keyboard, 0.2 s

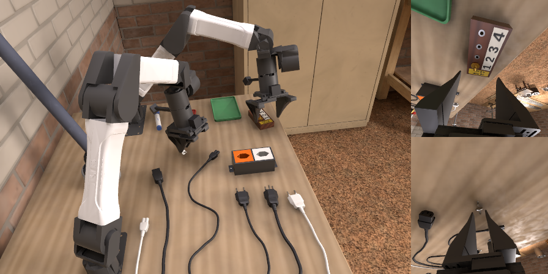R -118 587 760, 17 98 -9, 57 -2 82, 24. L 152 579 879, 9 94 -32, 96 1 28, 75. Camera 617, -5 59 81, 100 8 0

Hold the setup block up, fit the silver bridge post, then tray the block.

R> d3 f12 s5 e1 L> a2 f17
